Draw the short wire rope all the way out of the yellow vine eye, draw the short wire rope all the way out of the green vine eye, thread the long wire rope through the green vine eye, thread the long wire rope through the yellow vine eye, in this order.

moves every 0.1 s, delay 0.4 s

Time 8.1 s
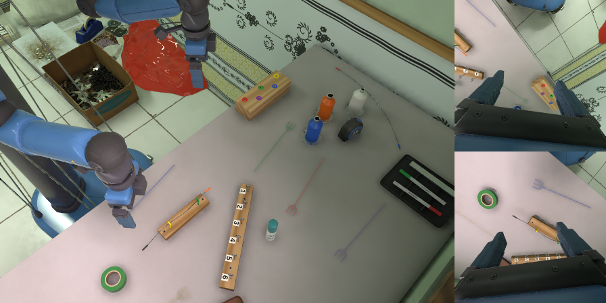C557 R441705345500600500508500600094e370663377 L478687436500600500508500600094e410652470

hold
B501502498
B503507493
B506513486
B510520478
B513527471
B516533465
B519537459
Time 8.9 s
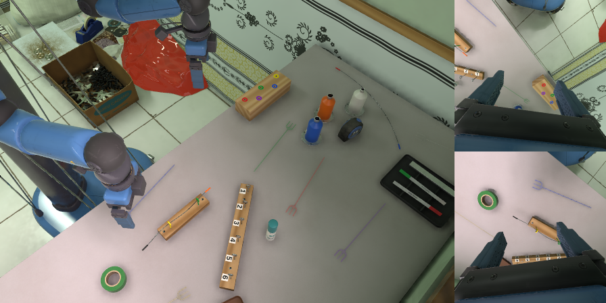C557 R441705345500600500510500599094e370663380 L479687435500600500511500599094e412652471

B523542453
B525547448
B527551444
B529554440
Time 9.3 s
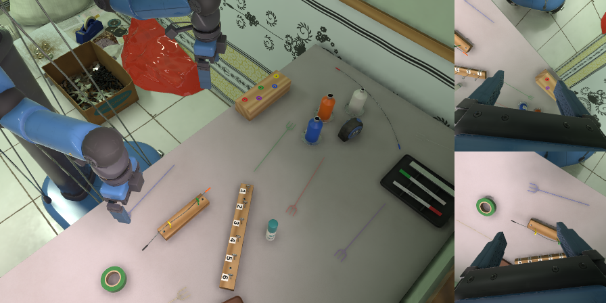C557 R439705349500600500521500598094e372663390 L487687435500600500521500598094e424652477

B531557437
B532559434
R501500500 B533560433
B533561432
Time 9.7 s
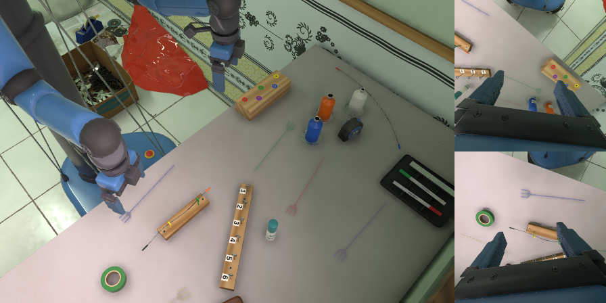C557 R437705355500600500538500593094e379663407 L499687431500600500538500593094e444652484

B533561432
B533561432
B532559434
B531557436
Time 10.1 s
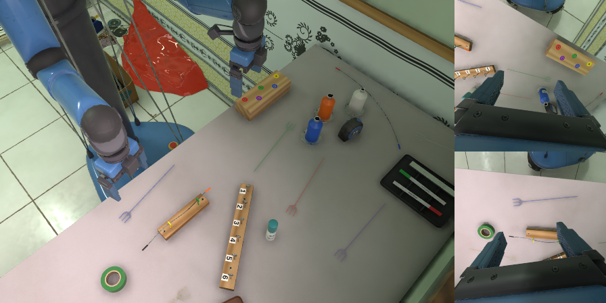C557 R436705363500600500556500583094e390663426 L512687425500600500556500583094e469652487

B530555439
B528552443
B525547448
B522543452
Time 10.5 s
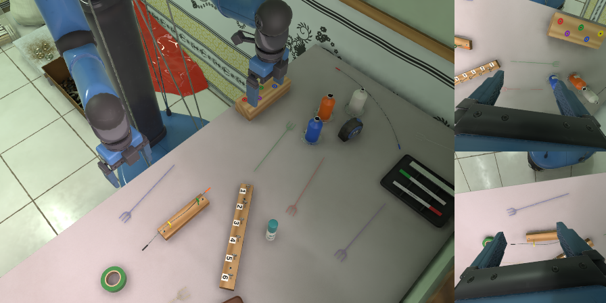C557 R437705371500600500572500570094e404663442 L524687415500600500572500570094e494652485

B519538458
B516533464
B514527470
B510521477
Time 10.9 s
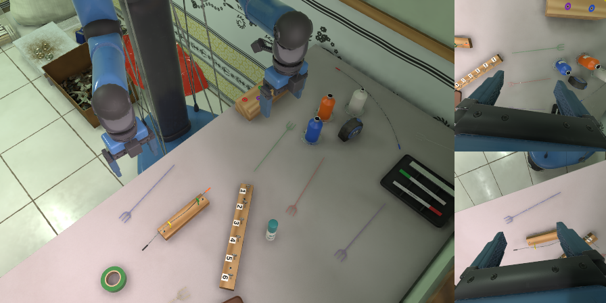C557 R439705376500600500582500557094e418663452 L532688405500600500582500557094e514652480

B507514484
L498499500 B504508491
hold
hold
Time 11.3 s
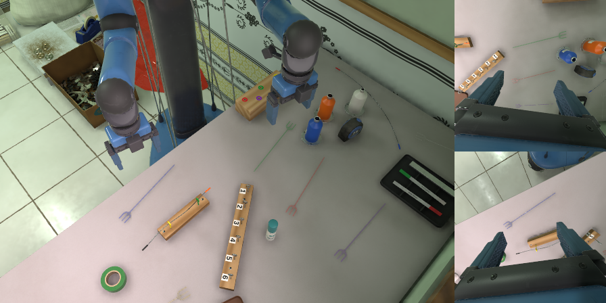C557 R440705380500600500587500549094e426663457 L536688400500600500587500549094e525652475

hold
hold
hold
hold
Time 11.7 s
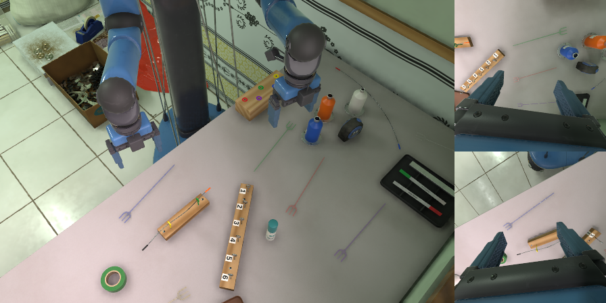C557 R440705380500600500588500547094e428663457 L536688398500600500588500547094e527652474

R504499499500495500460 L508501502500494500460
R508498498500489500460 L515501505499487500460
R515497497499481500460 L527502509498478500460
R522496496498473500500 L539504513498469500500
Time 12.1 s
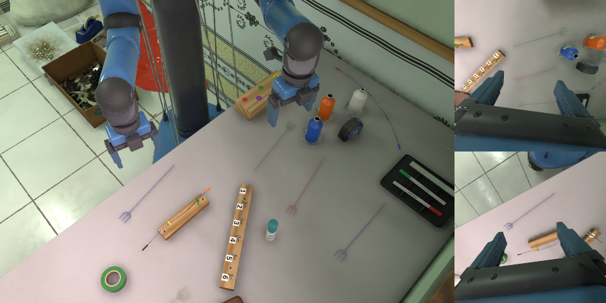C557 R440705380500600500588500547094e428663457 L536687399500600500588500547094e527652474

R527496495499469500460 L545504515498464500500
R529495495499467500466 L547505515498462500460
R529495494499466500500 L547505515498462500466
R528495494499466500500 L547505515498462500500
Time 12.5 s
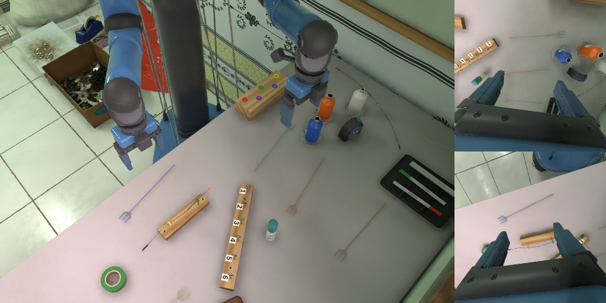C557 R446704378500600498571501570068e429663456 L547689402500600498568501574078e531654478

R527495495499466500500 L546504515499462500500
R527495495500466500500 L545504516500462501500
R527495495500466501500 L546504516501462501500
R527496495500467501500 L547504516502462501500
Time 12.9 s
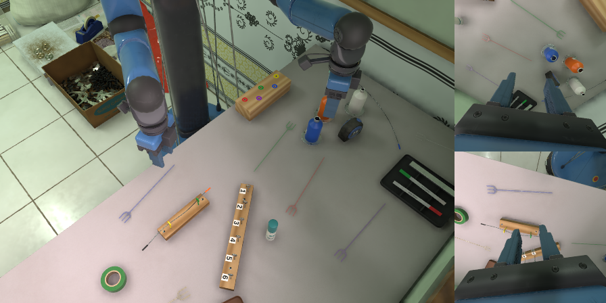C557 R459702376500600497526502596034e432662451 L569691409501600495515504599054e537655482

R526496495501468500500 L547504516502462502500
R525495496501469500500 L546505516502462502500
R522496497501473501500 L545504515501463501500
R517497497501478501500 L545504515500463500500
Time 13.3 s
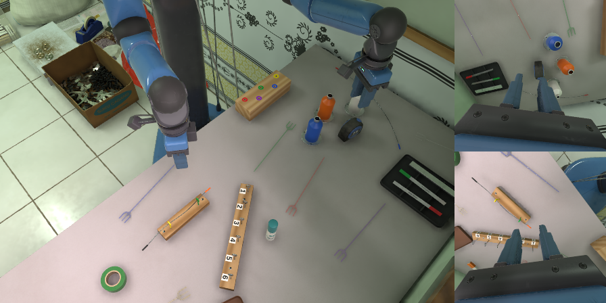C557 R471700374500600498474502597034e437660445 L589693416502600498457503590030e545653482

R511497498501485500500 L545504515500462499500
R507498499500491500500 L544503515500463499500
L542503514500466500500
L537503513500470500500
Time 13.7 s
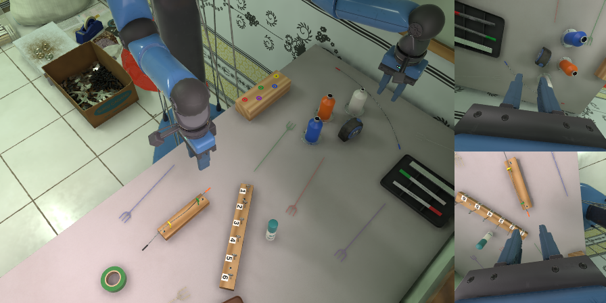C557 R481699372500600500437500578034e442658440 L610695423499600500414500551030e556648481

L527502509500477499500
L517501506500486499500
L508500503500494499500
hold
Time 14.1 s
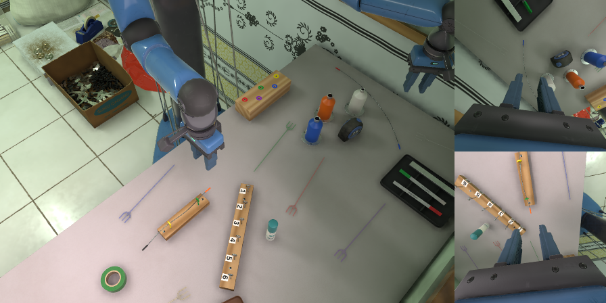C557 R483698372500600500431500572034e443658439 L628697430499600500400499501030e567642481

hold
L499500500500500500500
hold
L500500500
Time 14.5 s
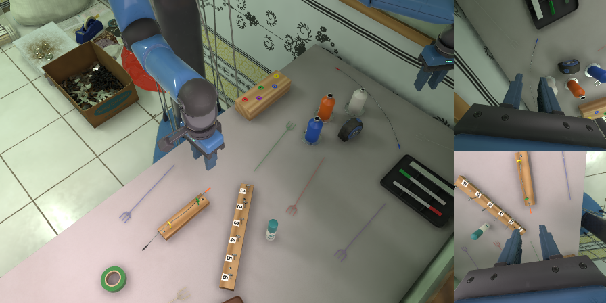C557 R483698372500600500431500572034e443658439 L633698431500600500401500487030e570640481

R500504500e500504500 L500503500e500504500
R500510500e500510500 L500510500e500510500
R500517500e500517500 L500517500e500517500
R500522500e500520500 L500522500e500520500
R500525500e499521501 L500525500e500521500
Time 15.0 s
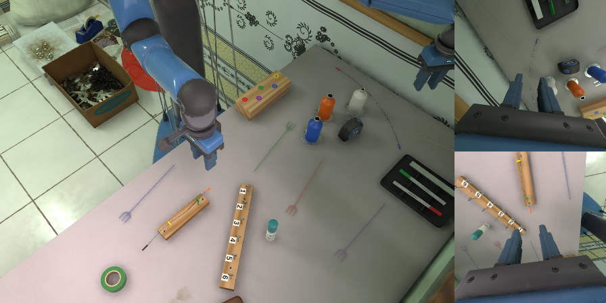C557 R483698372500600500431500572034e443658439 L633698431500600500401500487030e570640481

R500523500e500520500 L500522500e500520500
R500519501e500520500 L500519500e500520500
R500519500e500520500 L500519500e500520500
R500520500e500520500 L499520500e500520500
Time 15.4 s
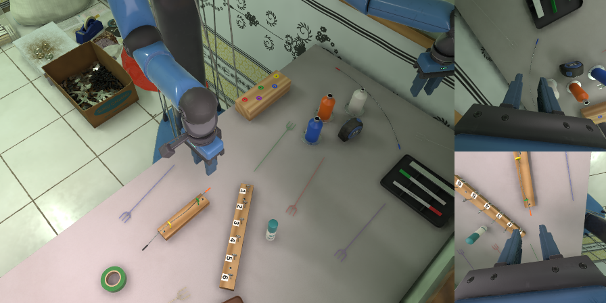C557 R483707372500600500431500572034e443666439 L633706431500600500401500487030e570649481

R500519500e500520500 L499519500e500520500
R500518500e500520500 L500519500e500520500
R500519500e500520500 L500519500e500520500
R500518500e500520499 L500518500e500520500
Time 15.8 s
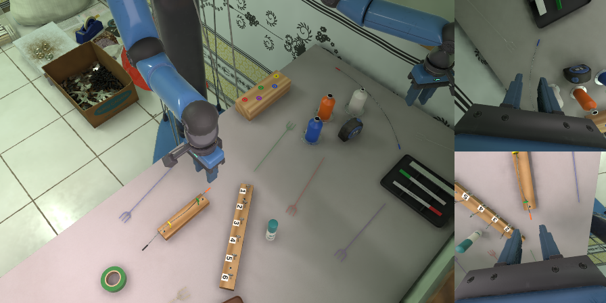C557 R483717372500600500431500572034e443675439 L633716431500600500401500487030e570657480

R500514500e500520499 L500513500e500520500
R500507500e500512499 L500506501e500513500
R499501501
hold
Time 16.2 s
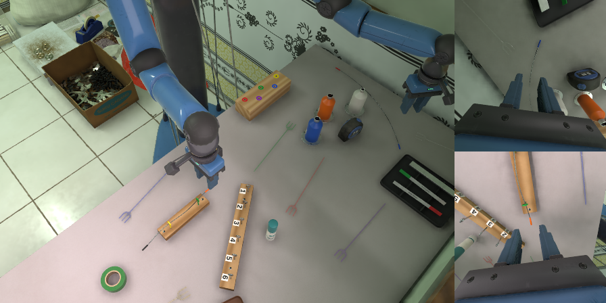C557 R483726372500600500431500572034e443684439 L633725431500600500401500487030e570667480

hold
hold
R500503500
R500507500
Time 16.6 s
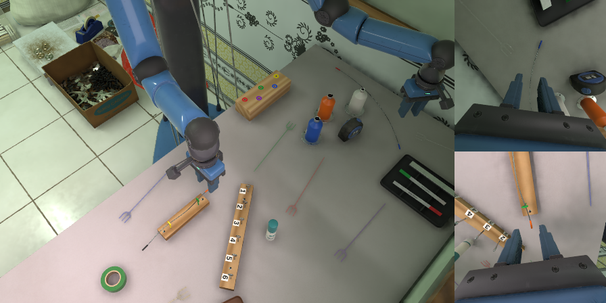C557 R483728372500600500431500572034e443688439 L633727431500600500401500487030e570670481

R500513500
R499518500
R499518500500499499500
R499515500
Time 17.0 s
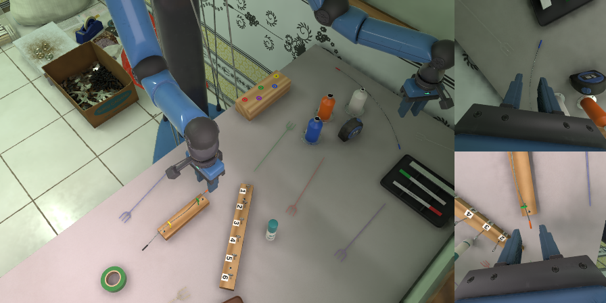C557 R483729372500600500431500572034e443688439 L633727431500600500401500487030e570670481

R499511500500500500500
R500507500
R500503500
L500500500
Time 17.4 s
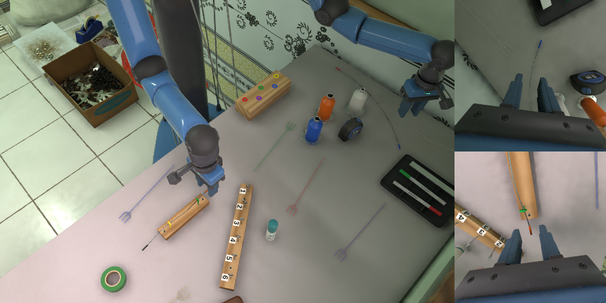C557 R482736372500600500431500572034e442688440 L633727431500600500401500487030e570670481

R500500500500500500466
hold
hold
hold
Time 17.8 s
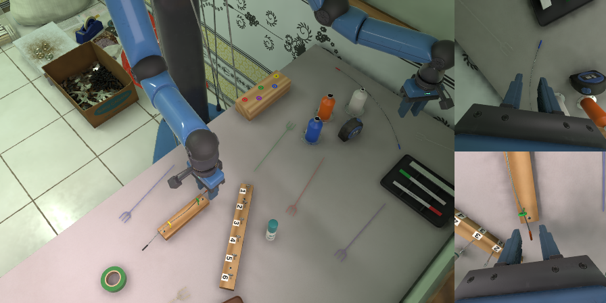C557 R482739372500600500431500572034e442688440 L633727431500600500401500487030e570670481

hold
hold
hold
hold
hold
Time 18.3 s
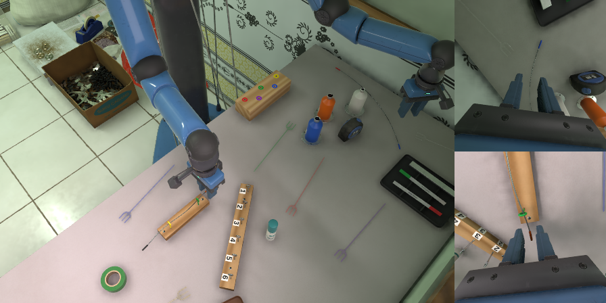C557 R482739372500600500431500572003e442688440 L633728431500600500401500487030e570670480

hold
R503498503
R507495507
R513492512
R520490516
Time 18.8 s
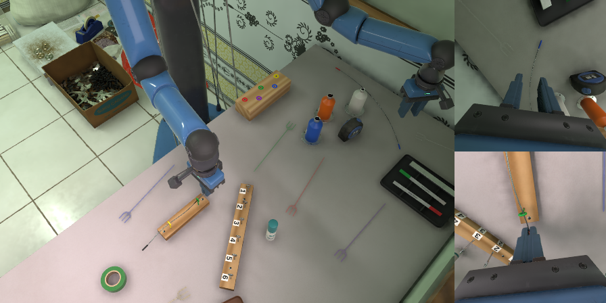C557 R482739372500600500431500572002e442688440 L633727431500600500401500487030e570670480

R524490520
R526491522
R527493525
R529495527
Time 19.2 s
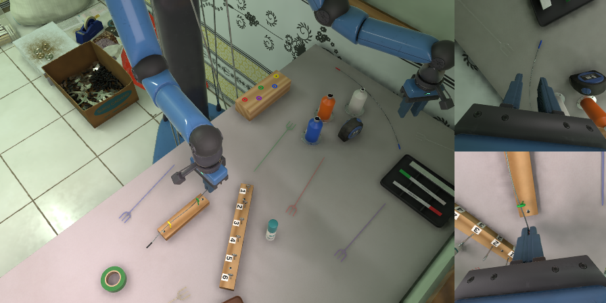C557 R487737375500600500431500572002e444688442 L633727431500600500401500487030e570670480

R530497528
R530497528
R530497528
R529497528
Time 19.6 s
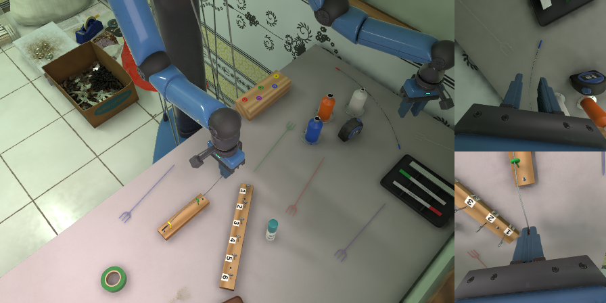C557 R499733386500600500431500572002e447689445 L633728431500600500401500487030e570670480

R527498529
R523501529
R511505529
R498510530
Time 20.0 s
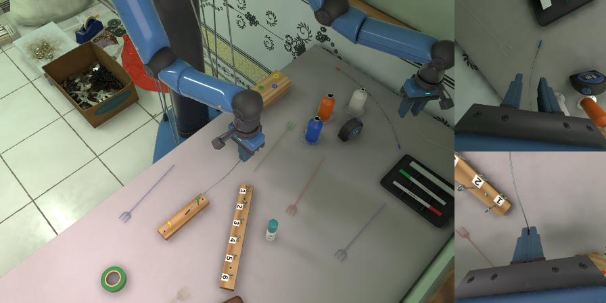C557 R514732400500600500431500572002e452688448 L633728431500600500401500487030e570670480

R486516531
R479519531501501500500
R478520530
R480519527
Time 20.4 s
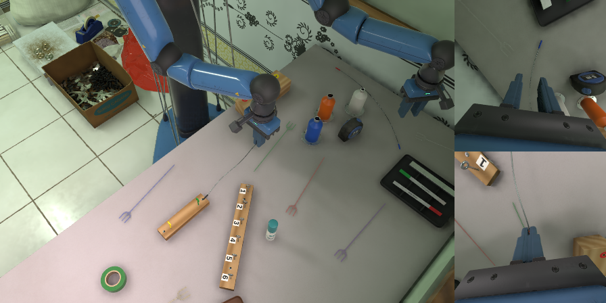C557 R519733412500600500431500572002e451689453 L633728431500600500401500487030e570670480

R487518519
R493517510
R497513504500500500500
R499508500
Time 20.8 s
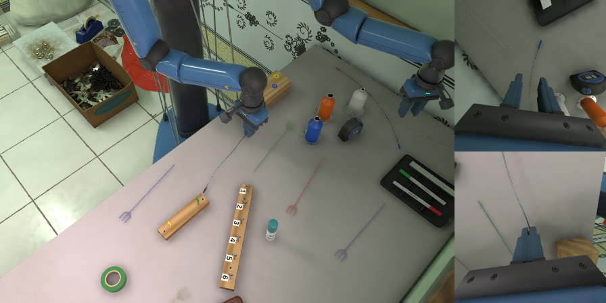C557 R511742425500600501431500573002e439693461 L633727431500600500401500487030e570670480

R500504499
R500501500
hold
hold
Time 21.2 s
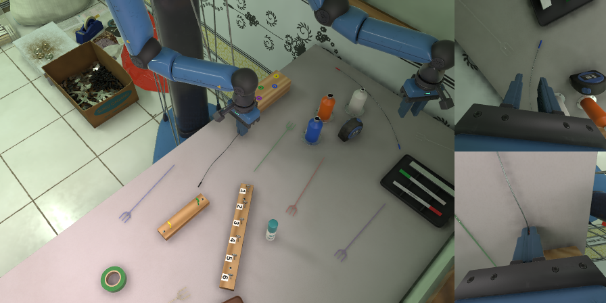C557 R508749429500600500431500573002e436693463 L633728431500600500401500487030e570670481

hold
hold
hold
R500499500500500500528
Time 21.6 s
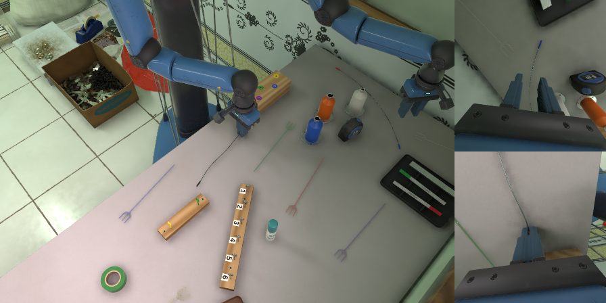C557 R508749429500600500431500573002e436693463 L633727431500600500401500487030e570670480

hold
R500500500
hold
hold
hold
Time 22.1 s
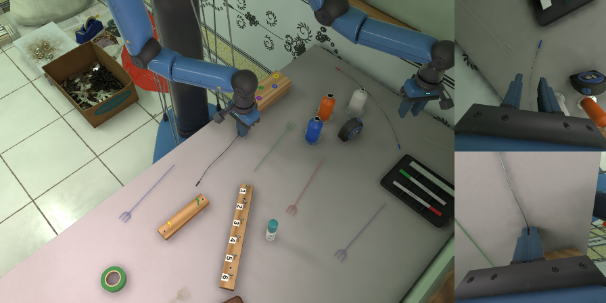C557 R508749429500600500431500573002e436693463 L633728431500600500401500487030e570670481

R500499500
R500493500 L499500500
R500485500 L498500499
R500472500499500498500 L497511499500499500500
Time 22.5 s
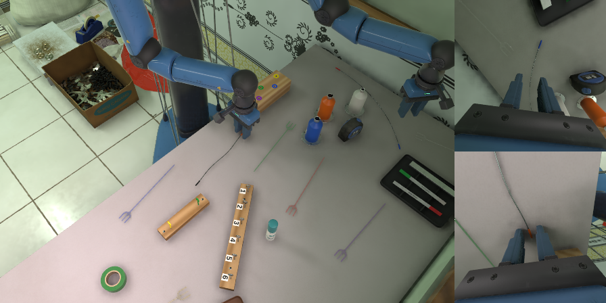C557 R508749429500600500431500573030e436693463 L633728431500600500401500487030e570670481

R501460500497500495500 L497525500
R502454499495500490500 L498527500500499500500
R503451498493500485500 L498519499
R498455493492500486500 L499509500
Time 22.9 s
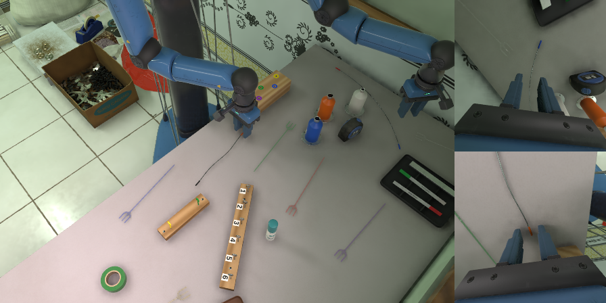C557 R508744429500600500431500573030e436693463 L633728431500600500401500487030e570670480

R490462487493500489500
R481474479494500493500 L500500500
R472485472495501498500
R466492467496501501500
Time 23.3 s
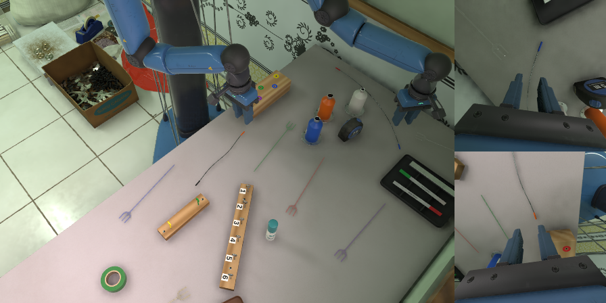C557 R509723428518598491433519572030e430694466 L632738431500600500401500486030e570670480

R462495464496501503500
R461496463495501505500
R461497463495501505500
R460497463496501504500
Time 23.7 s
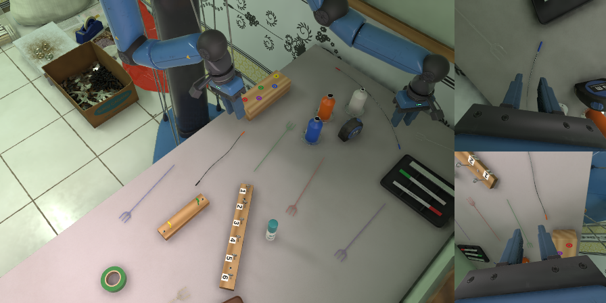C557 R497713416526595483435530570030e425694468 L632739431500600500401500486030e570670480

R460496463496501504500
R464496466496501505500
R469497471496501504500
R478498479497501503500
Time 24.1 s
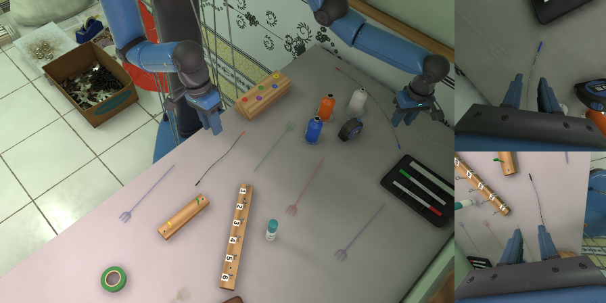C557 R482711401521595477434531569030e425694469 L632739431500600500401500486030e570670480

R486499487
R493500493
R497500498499500501500
hold
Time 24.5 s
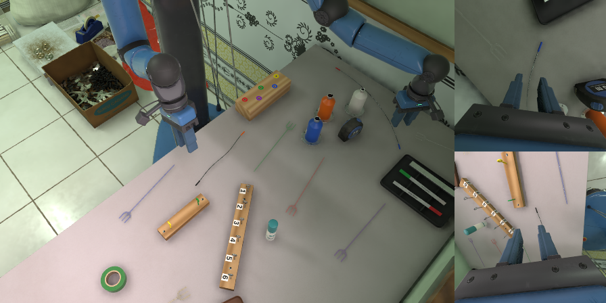C557 R467710387515595472434531568030e427694466 L632739431500600500401500486030e570670480

hold
L499503502
L499508504
L499515506
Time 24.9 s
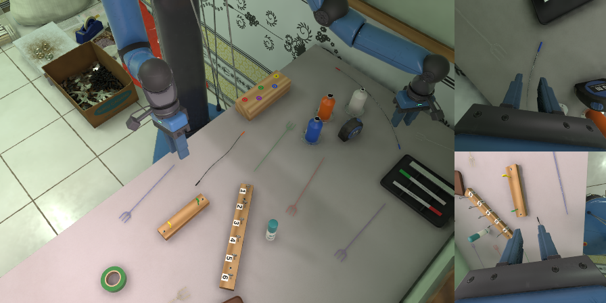C557 R465710385514595471433531568030e427694465 L632739431500600500401500486030e570670480

L499520508
L498519508
L499515506
L500510503
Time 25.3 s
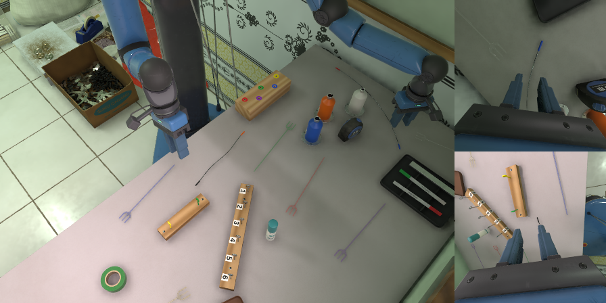C557 R465710385514595471433531568030e427694465 L631741432500600500401500486030e569670481

L500505501
hold
hold
L500500500500500500470
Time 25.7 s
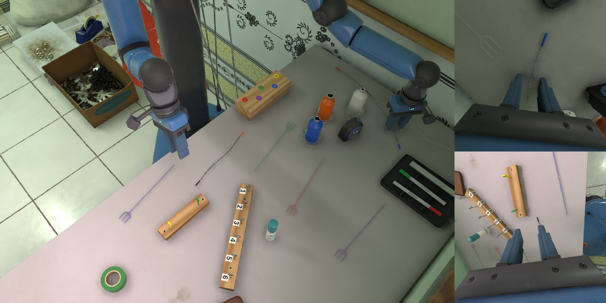C557 R465710385514595471433531568030e427694465 L631750435500600500401500486030e569671482

hold
hold
hold
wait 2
L499499500
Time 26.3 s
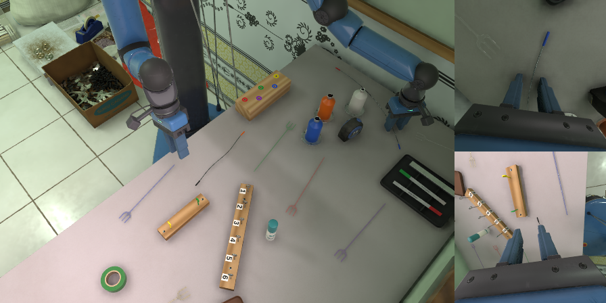C557 R465710385514595471433531568030e427694465 L631750435500600500401500486030e570671482

L499495500
L500489501
L500481500
L500476500
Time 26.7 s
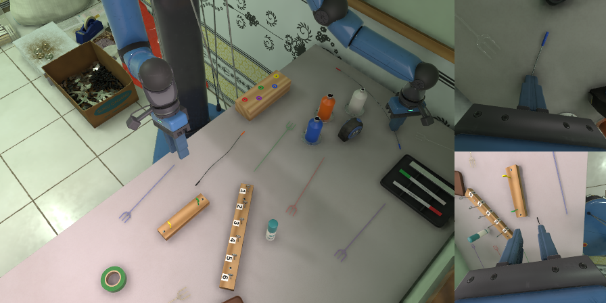C557 R465710385514595471433531568030e427694465 L631750435500600500401500486000e569671482

L500480500
L500487501
L500493500
hold
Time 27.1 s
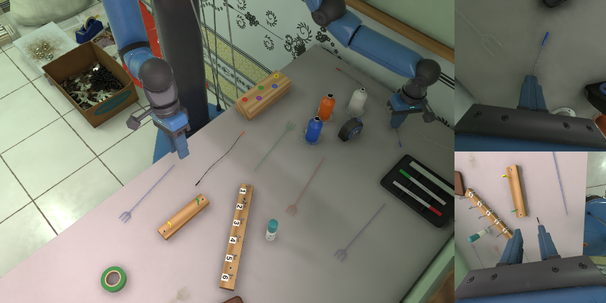C557 R465710385514595471433531568030e427694465 L631744435500600500401500486000e568673483

hold
hold
L499491500499500498500
L499481499498499496500
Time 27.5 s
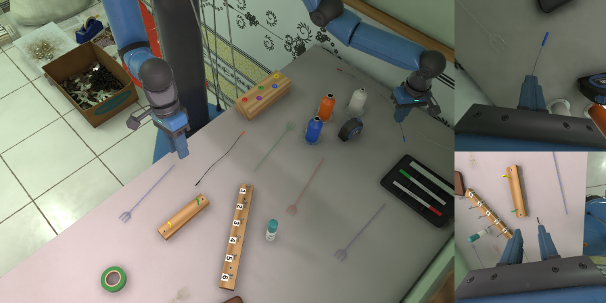C557 R465710385514595471433531568030e427694465 L631739435500600500401500486000e568673483

L498466498496499492500
L496453497495499489500
L495445497494498487500
L496442497494498487500
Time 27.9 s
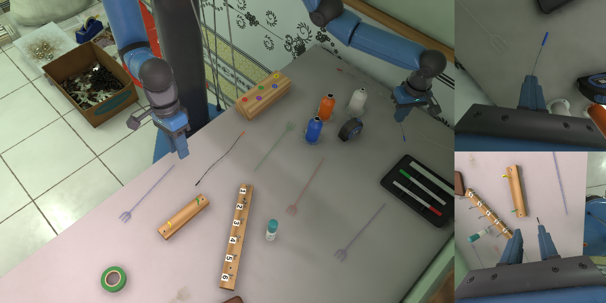C557 R465710385514595471433531568030e427694465 L631736435502600499401502486000e566675484

L496441497494498487500
L496440496494499487500
L496441497494499487500
L497442497494498487500
